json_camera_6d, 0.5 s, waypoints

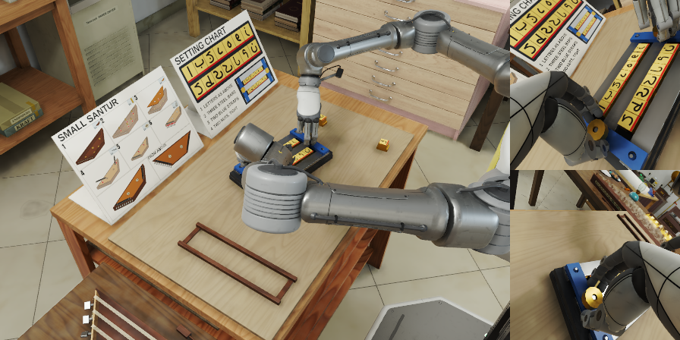R 167 -105 1471, 0 72 69, -13 69 -71, 35, tips 14 25 134, 26 76 135, 7 76 135, -11 43 71. L -1 5 1357, 6 71 70, 21 68 -70, 35, tips 14 -25 134, 26 -76 135, 7 -76 136, -11 -44 71. Base. Camera 1843, 0 -72 -70
{"right": {"position": [0.167, -0.105, 1.471], "rotation": [0.991, 0.091, -0.094, -0.130, 0.687, -0.715], "gripper": 0.035, "thumb": [0.014, 0.025, 0.134], "index": [0.026, 0.076, 0.135], "middle": [0.007, 0.076, 0.135], "ring": [-0.011, 0.043, 0.071]}, "left": {"position": [-0.001, 0.005, 1.357], "rotation": [0.976, -0.187, 0.112, 0.211, 0.679, -0.703], "gripper": 0.035, "thumb": [0.014, -0.025, 0.134], "index": [0.026, -0.076, 0.135], "middle": [0.007, -0.076, 0.136], "ring": [-0.011, -0.044, 0.071]}, "base": [0.000, 0.000, 0.000]}

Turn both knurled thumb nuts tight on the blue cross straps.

{"right": {"position": [0.166, -0.104, 1.470], "rotation": [0.727, -0.485, 0.487, 0.687, 0.505, -0.522], "gripper": 0.030, "thumb": [0.015, 0.028, 0.134], "index": [0.026, 0.072, 0.135], "middle": [0.007, 0.072, 0.135], "ring": [-0.011, 0.044, 0.071]}, "left": {"position": [-0.004, 0.006, 1.357], "rotation": [0.452, -0.654, 0.607, 0.892, 0.320, -0.320], "gripper": 0.027, "thumb": [0.015, -0.029, 0.135], "index": [0.026, -0.071, 0.135], "middle": [0.007, -0.070, 0.136], "ring": [-0.011, -0.044, 0.071]}, "base": [0.000, 0.000, 0.000]}
